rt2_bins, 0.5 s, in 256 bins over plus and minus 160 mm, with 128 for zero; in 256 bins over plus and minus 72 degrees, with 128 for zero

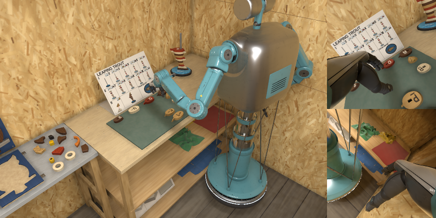R 100 -281 638, -28 3 -96, 91 34 -25, 96, tips 15 -12 123, 21 106 124, 4 106 125. L 353 439 1005, 4 -22 -97, -98 -18 0, 58, tips 15 -10 124, 21 -83 125, 4 -83 125. Base. Camera -851 1167 1950, 67 -42 -61, -56 -82 -5

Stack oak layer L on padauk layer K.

0 128 128 128 128 128 128 0 128 128 128 128 128 128 128 128 128 53 107 75 128 128 134 100 128 128 128 128 128 128 128 128 128 128 128 128
